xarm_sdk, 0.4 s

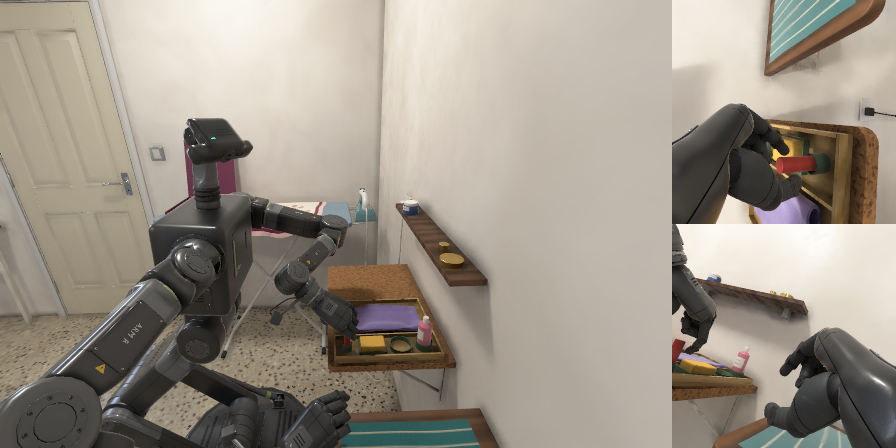R 346 -347 79, 59 64 -49, 49 19 85, 21, tips 15 22 124, 15 72 125, 6 43 74, -10 40 66, -21 39 60. L 377 -119 65, 38 34 -86, -70 71 -2, 14, tips 15 -27 124, 15 -68 126, 6 -44 71, -10 -41 65, -22 -39 58. Base. Camera 339 -771 643, 2 93 -36, 100 -3 -2
right.set_servo_cartesian([345.6, -347.0, 78.7, 120.0, -11.7, 130.6])
right.set_gripper_position(185)
right.move_thumb(15.2, 22.0, 124.1)
right.move_index(15.2, 72.4, 125.4)
right.move_middle(6.1, 43.2, 74.0)
right.move_ring(-10.0, 40.5, 66.2)
right.move_little(-21.0, 39.2, 59.8)
left.set_servo_cartesian([377.3, -119.2, 65.5, -178.4, 30.7, -134.4])
left.set_gripper_position(127)
left.move_thumb(15.2, -26.5, 124.0)
left.move_index(14.9, -67.6, 125.5)
left.move_middle(6.2, -44.1, 71.4)
left.move_ring(-9.7, -40.8, 64.6)
left.move_little(-21.5, -39.5, 58.5)
base.move(0.0, 0.0, 0.0)

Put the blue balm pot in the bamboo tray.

right.set_servo_cartesian([345.5, -347.0, 78.7, 120.0, -11.7, 130.6])
right.set_gripper_position(184)
right.move_thumb(15.3, 21.3, 124.2)
right.move_index(14.9, 72.2, 125.3)
right.move_middle(6.1, 43.4, 74.2)
right.move_ring(-10.0, 40.5, 65.5)
right.move_little(-20.7, 39.3, 59.9)
left.set_servo_cartesian([370.9, -115.9, 116.8, -178.7, 27.9, -134.5])
left.set_gripper_position(205)
left.move_thumb(15.2, -17.5, 125.0)
left.move_index(14.9, -75.6, 125.6)
left.move_middle(6.3, -43.7, 74.3)
left.move_ring(-9.7, -40.6, 65.7)
left.move_little(-21.5, -39.5, 59.5)
base.move(0.1, 0.1, 0.0)
